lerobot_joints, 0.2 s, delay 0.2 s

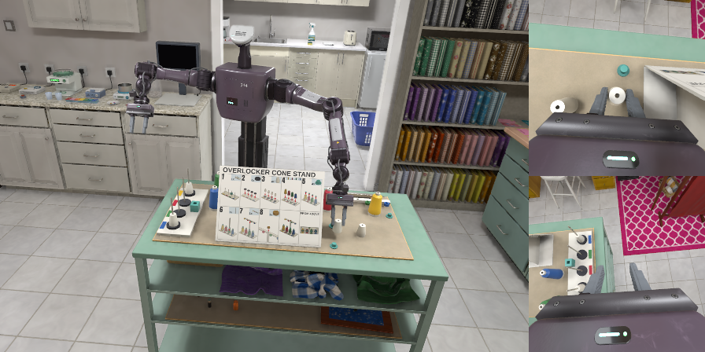R joints 108 64 -92 100 -70 -3 -68, 606 -289 1159, 55 15 -82, 26 -97 0, 46. L joints 81 72 -113 59 -29 8 -78, 564 645 883, 51 14 -85, 26 -97 0, 33. Torso joints 780. Base. Camera 1969 773 1808, -84 -28 -46, -33 94 4
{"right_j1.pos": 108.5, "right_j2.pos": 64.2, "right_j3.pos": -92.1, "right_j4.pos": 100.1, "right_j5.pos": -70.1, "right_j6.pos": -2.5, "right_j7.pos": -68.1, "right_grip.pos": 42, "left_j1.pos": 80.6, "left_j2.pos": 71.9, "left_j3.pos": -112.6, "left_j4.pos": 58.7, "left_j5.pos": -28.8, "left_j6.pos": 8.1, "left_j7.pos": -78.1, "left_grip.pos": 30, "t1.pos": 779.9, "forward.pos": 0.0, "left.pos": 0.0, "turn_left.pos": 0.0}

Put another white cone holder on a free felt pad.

{"right_j1.pos": 108.5, "right_j2.pos": 64.1, "right_j3.pos": -92.1, "right_j4.pos": 100.0, "right_j5.pos": -70.1, "right_j6.pos": -2.5, "right_j7.pos": -68.1, "right_grip.pos": 42, "left_j1.pos": 95.0, "left_j2.pos": 78.4, "left_j3.pos": -107.3, "left_j4.pos": 65.5, "left_j5.pos": -47.1, "left_j6.pos": 3.9, "left_j7.pos": -84.6, "left_grip.pos": 24, "t1.pos": 779.9, "forward.pos": 0.0, "left.pos": 0.0, "turn_left.pos": 0.0}
